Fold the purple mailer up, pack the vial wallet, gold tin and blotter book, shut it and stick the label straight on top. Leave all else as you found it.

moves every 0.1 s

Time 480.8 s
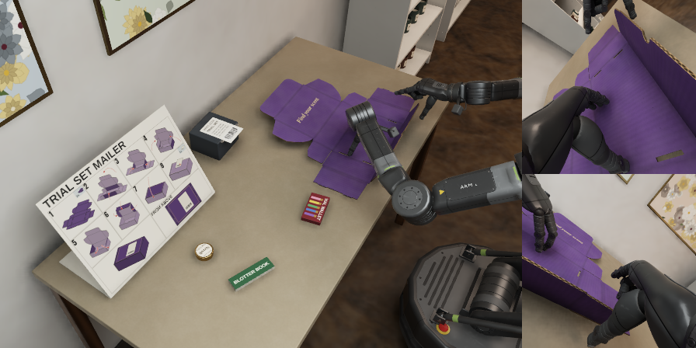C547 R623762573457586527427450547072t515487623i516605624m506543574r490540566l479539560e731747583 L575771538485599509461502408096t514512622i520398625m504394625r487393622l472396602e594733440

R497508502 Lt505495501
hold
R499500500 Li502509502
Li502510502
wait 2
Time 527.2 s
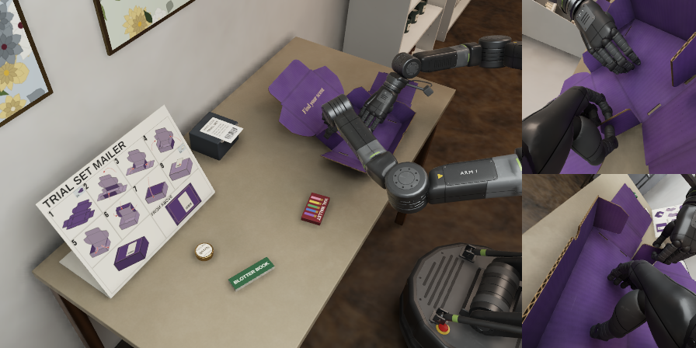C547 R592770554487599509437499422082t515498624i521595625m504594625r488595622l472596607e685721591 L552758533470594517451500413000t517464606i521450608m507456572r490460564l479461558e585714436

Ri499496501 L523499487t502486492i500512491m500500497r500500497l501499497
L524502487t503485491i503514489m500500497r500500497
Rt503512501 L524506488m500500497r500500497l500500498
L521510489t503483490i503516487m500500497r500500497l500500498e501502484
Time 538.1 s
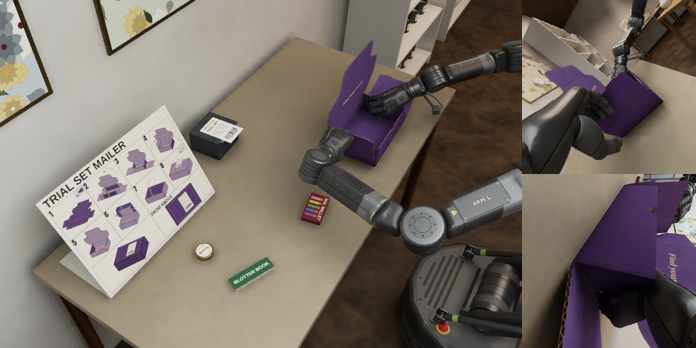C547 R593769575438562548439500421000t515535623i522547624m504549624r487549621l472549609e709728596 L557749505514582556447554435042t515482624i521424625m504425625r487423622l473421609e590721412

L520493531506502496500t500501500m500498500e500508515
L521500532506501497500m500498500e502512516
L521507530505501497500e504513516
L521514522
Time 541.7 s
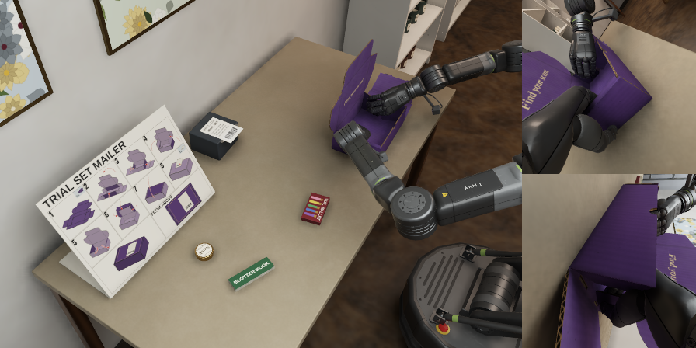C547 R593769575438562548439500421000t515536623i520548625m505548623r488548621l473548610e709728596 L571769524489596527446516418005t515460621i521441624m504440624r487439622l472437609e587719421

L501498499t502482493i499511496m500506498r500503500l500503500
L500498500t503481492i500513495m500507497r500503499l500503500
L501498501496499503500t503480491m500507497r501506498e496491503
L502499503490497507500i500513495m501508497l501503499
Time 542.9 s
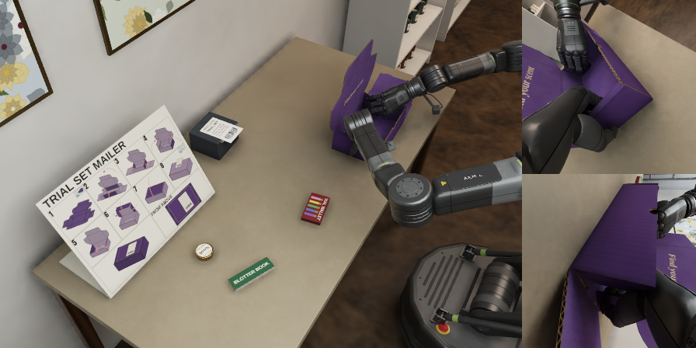C547 R593769575438562548439500421000t515536623i520548625m505549623r488548621l473548609e709728596 L571769524478597510449497414004t515461622i521442623m505442624r488442621l473441609e585713426

L500502500501499508500t500501500i501500500m500499500r501500500
L499503499504499512500m501500500r501500500
L498503499507499514500t500499500m500501500r500501500
L498501498510500515500i499501500m500501500r499500500
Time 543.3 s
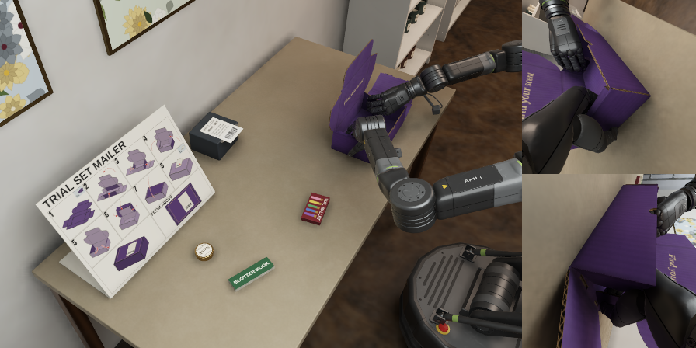C547 R593769575438562548439500421000t515536623i520548625m504549623r488548621l472548609e709728596 L570769524460590516451493413007t516463623i522441624m505441624r488442622l473441609e585713422

L498499498511501515500e504503481
L499499498511501515500r500501499
L499499499511500515500t500498499i500502499
L500500499509500513500m500502499
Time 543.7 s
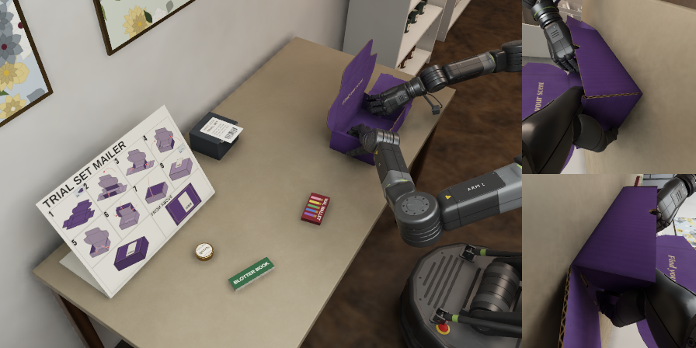C547 R593769575438562548439500421000t515536623i520548625m504549623r488548621l472548609e709728596 L569769524443578528451496413007t516463623i521441624m505441624r488441622l473441609e587716415

L499500499507500511500t500497499i500502499r500502499
L500503498i500502499m500502499
L500506497501500503500t499502501i500496501m499499501r499500500l500498501
Lt499498500i500498501l500500501
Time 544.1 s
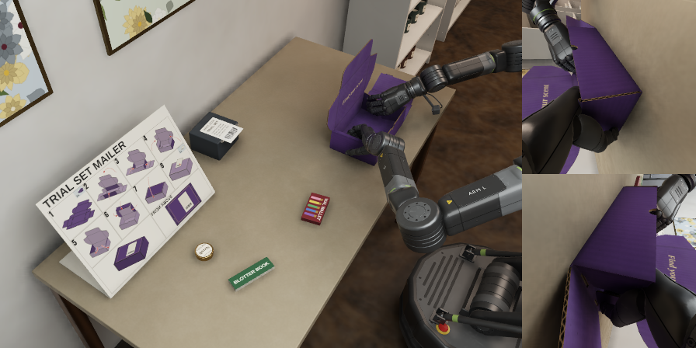C547 R593769575438562548439500421000t515536623i520548625m504549623r488548621l472548609e709728596 L569768525437571532452496412008t516464623i521441624m505441624r488442621l473441609e589719413

hold
Lm500501500
Lt500498500r501500500l500501500
Lt500499500m500501500
L499502497r500501500
L499496497501501502500t500500499m500499500r499500500l500499500
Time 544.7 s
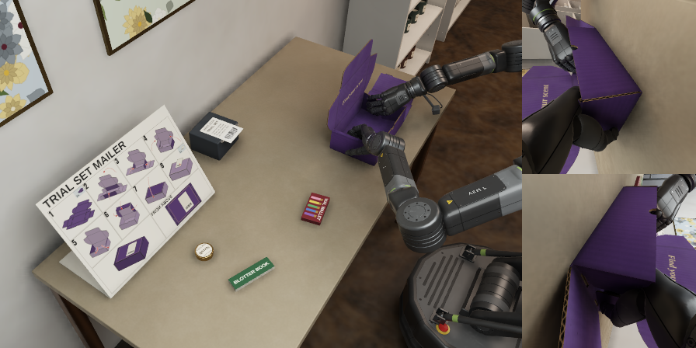C547 R593769575438562548439500421000t515536623i520548625m504549623r488548621l472548609e709728596 L569768525437571531452496412009t516464624i521440624m504440625r488441622l473441610e589719413

L500489499503502501500t500501500i500499500m500498500r499499500l500498500
L501482500504504500500t500502500i500498500m500498500r500498500l500497500
L502473502504504500500t500503500i500497500m500498500r500497500l500497500
L503468503501502499500t500506500i500496500m500495500r500495500l500495500
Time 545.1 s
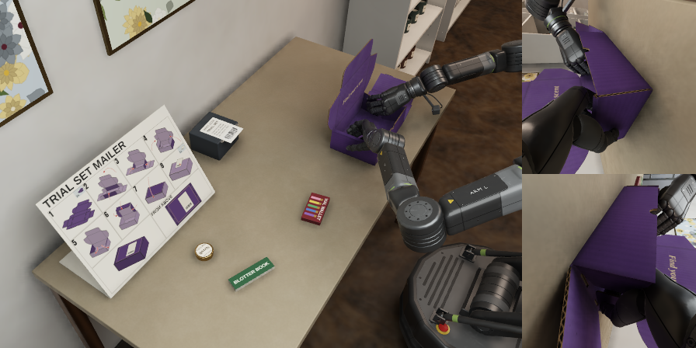C547 R593769575438562548439500421000t515536623i520548625m504549623r488548621l472548609e709728596 L569761525438570537448499414016t516467624i522435625m504437626r487439622l473439610e588715411

Ri499480489m500498499r500499500 L506464503496499491500t500513500i500490500m500490500r500491500l499486500
L511463501491497482500t499518500i499484500m500487500r500485500l499485500
L513464500488496477500t499517500r501490500l500487500
L513466499487496476500t499508500i500495500r501493500
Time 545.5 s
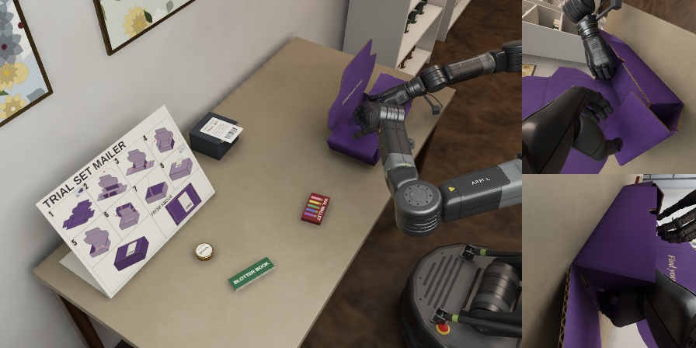C547 R593769575438562548439500421000t515535623i520547624m504549623r488548622l472548609e709728596 L573746525455585526452502412048t515485624i521420625m504425626r487425622l472423610e584705415

L510477500492498483500t500499500i500503500m500498500
L505490500497499493500
hold
L500499499
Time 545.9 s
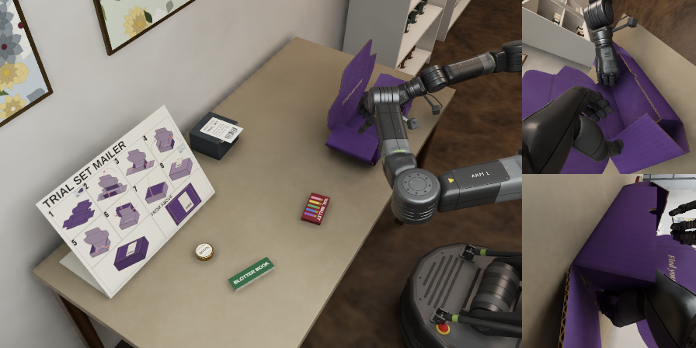C547 R593769575438562548439500421000t515535623i520547624m504549623r488548622l472548609e709728596 L576741525468593519454502411047t515484624i521422625m504423626r488423622l473420610e583701419

hold
hold
hold
L500499499
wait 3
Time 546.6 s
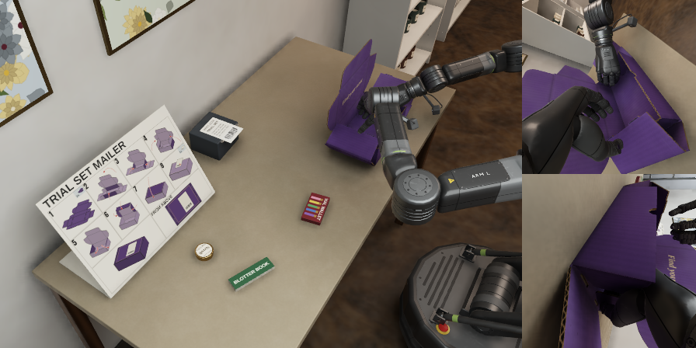C547 R593769575438562548439500421000t515535623i520547624m504549623r488548622l472548609e709728596 L576741525468593519454502411047t515484624i521422625m504423626r488423622l473420610e583701418

L493491491505503494500t500498500i500501500m500501500r500501500l500501499
L484485482510507488500t500494500i500503500m500502500
L476490475514509484500t500498500i500501500m500501500
L473499472516510482500t500501500
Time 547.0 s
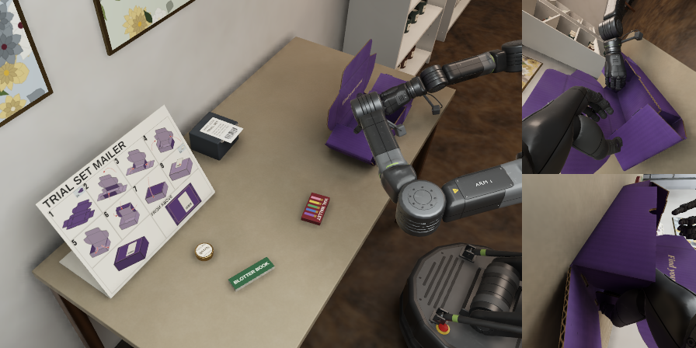C547 R593769575438562548439500421000t515535623i520547624m504549623r488548622l472548609e709728596 L571737519484593533448521417041t515480624i521424625m504424626r488423622l473422609e585705411

L473504472518510482500t500502500
L475508474519511482500
L480520480520510482500
L487532488520509483500
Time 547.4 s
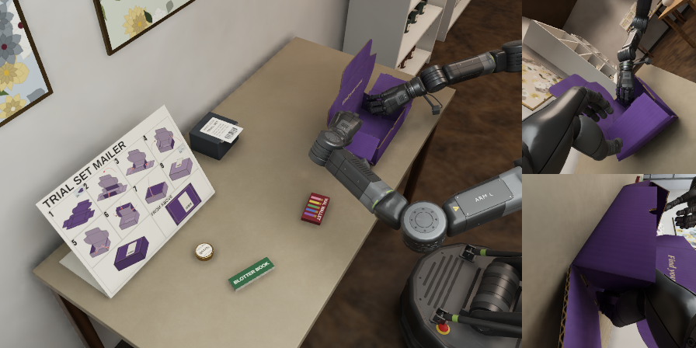C547 R593769575438562548439500421000t515535623i520547624m504549623r488548622l472548609e709728596 L561741509514580559447556436044t515482624i521424625m504424626r488423622l473421609e589718410

L495541495519507486500e511540530
L502540501516505489500e513539534
Rt503523491m500499500r500498499 L510526510509503493500e512529527
L515507519e509517516
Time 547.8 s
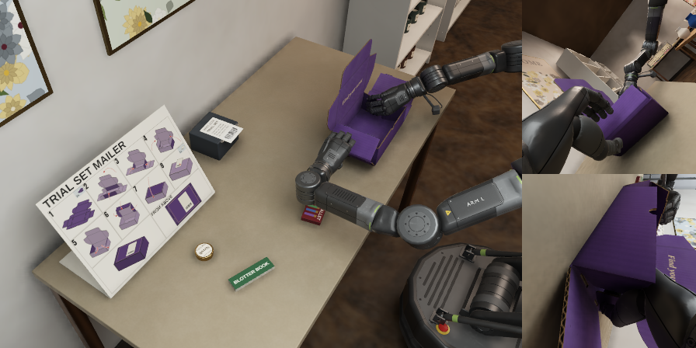C547 R593769575438562548439500421000t515535623i520547624m504549623r488548622l472548609e709728596 L561755509531560574454577456044t515482624i521424625m504424626r488423622l473421609e594733422

L516497523
L516496524498500501500
L517495525494498504500
L518495525488497508500
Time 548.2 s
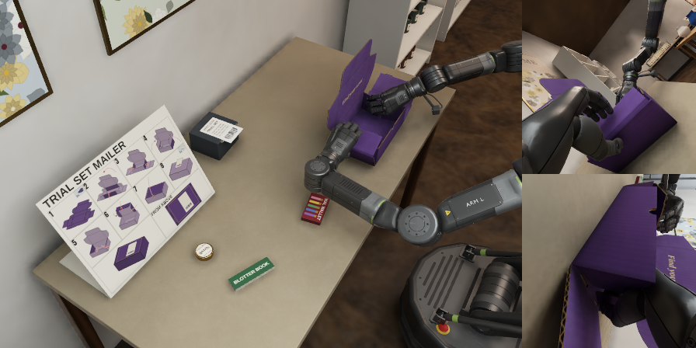C547 R593769575438562548439500421000t515535623i520547624m504549624r487548622l472548609e709728596 L568754520529564572453574453044t515483624i521424625m504424626r488423622l473421609e595735425

L516497520486496512500
L512500514487496513500
L509502509487496512500e492484492
L506502507486496510500
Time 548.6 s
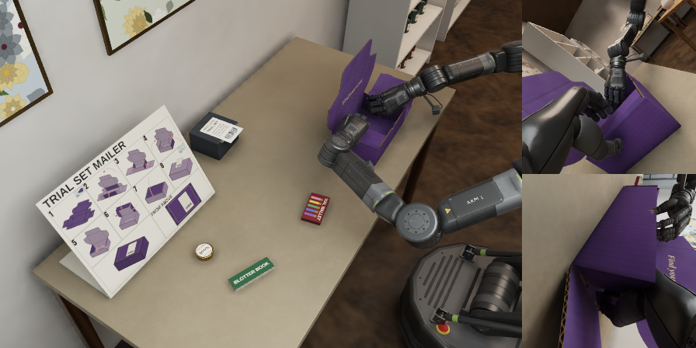C547 R593769575438562548439500421000t515535623i520547624m504549624r487548622l472548609e709728596 L572755526512581557445553436045t515483624i521424625m504424626r488423622l473421609e592730421

L504504505485495510500
L504505505485495510500
L503507504486496509500t501499501
L502509504487496508500
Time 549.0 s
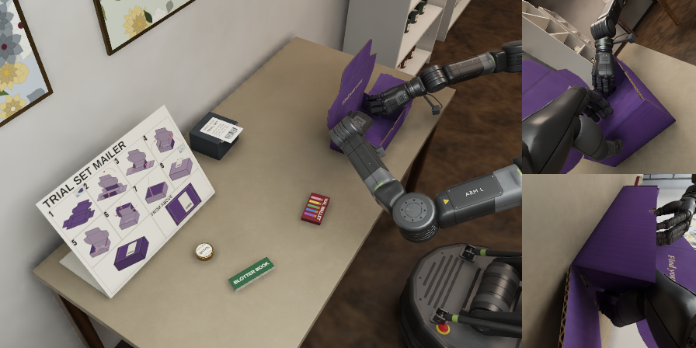C547 R593769575438562548439500421000t515535623i520547624m504549624r487548622l472548609e709728596 L572758527497593538444529423045t515484624i521424625m504424626r488423622l473421609e589723422

L502510503489497507500
L501511502491497507500t500498500
L501512501493498505500t500497500
L501511501495499503500
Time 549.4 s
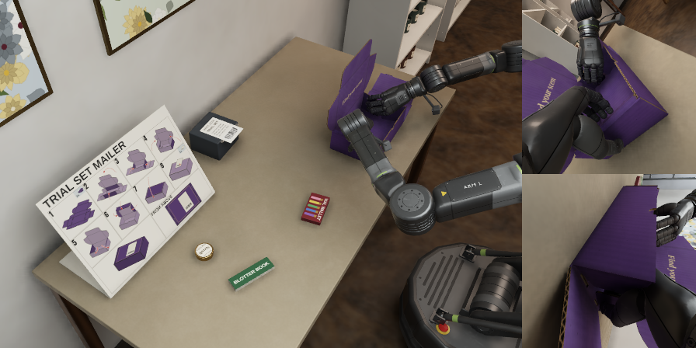C547 R593769575438562548439500421000t515535623i520547624m504549624r487548622l472548609e709728596 L572763528487596523445513417045t515484625i521423625m504424626r488423622l473421609e587720425

L501506500t500497499
L501502500i500501500
hold
hold
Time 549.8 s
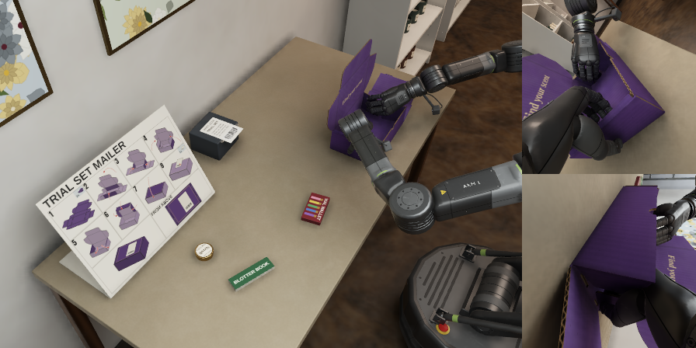C547 R593769575438562548439500421000t515535623i520547624m504549624r487548622l472548609e709728596 L572765528485597521446510417044t515483624i521424625m504424626r488423622l473421609e587720426

L501505499498499502500t501499500m500503500r500503500l500504500
L501510499496498503500m500506500r500505500l500506500
L500509499495498503500r500505500l500506500
L499505498495499503500t500499500m500500499r500505500e497494503
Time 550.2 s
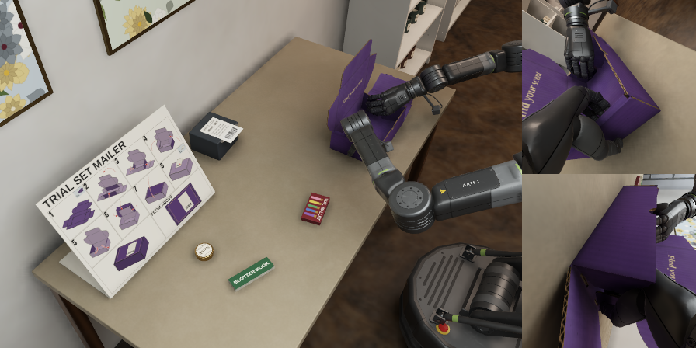C547 R593769575438562548439500421000t515535623i520547624m504549624r487548622l472548609e709728596 L572768527482597516447504415041t515483624i521424625m504429626r488428622l473427609e587720427

L499502498497499502500t501488498i500506499m500501499
L499500498498499501500t501476495i500512498m500504499
L499499498t502470491i500515497m500508498
L500498498502501499500t502475492m500507498
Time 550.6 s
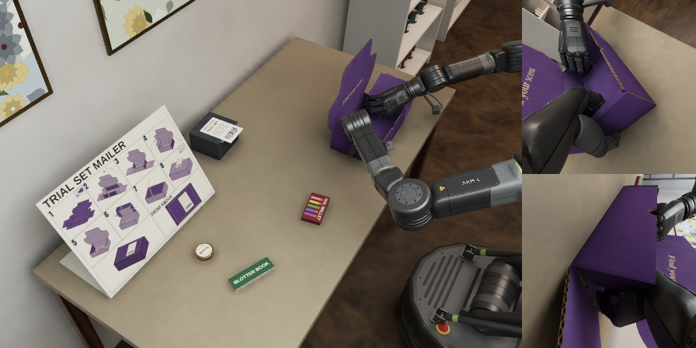C547 R593769575438562548439500421000t515535623i520547624m504549624r488548622l473548609e709728596 L571769526480597512448500414022t516470622i521433624m504432624r488431622l473428609e586718427

L501497499505502497500t502478492i499513496m500508498r500504500l500505500
L501496499507502496500t501482494i499511497m500507499r500506500l500507500
L501496499509502495500r500506500l500507500
L501496499510503494500t501484494i500507499m500504500r500505500l500505500
